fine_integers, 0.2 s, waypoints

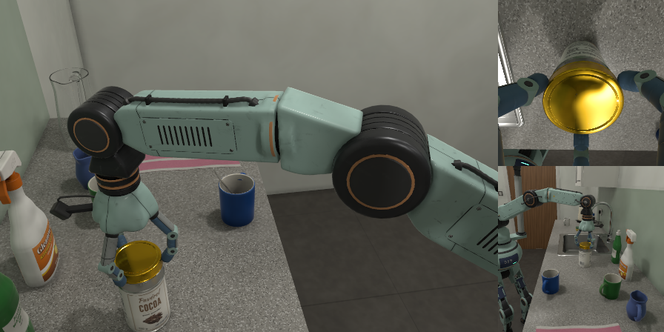R 621 236 145, 0 -1 -100, 28 -96 1, 77, tips 0 -44 146, 42 24 146, -41 24 146. Camera 165 543 672, 49 -67 -56, -81 -59 -1
62114,23618,14547,31037,4492,-8,7701,0,-4401,14568,4164,2421,14640,-4085,2392,14649

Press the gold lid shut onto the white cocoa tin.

62051,23587,13809,31059,4480,-160,6232,0,-1083,13457,-320,-34,12640,218,-47,12651
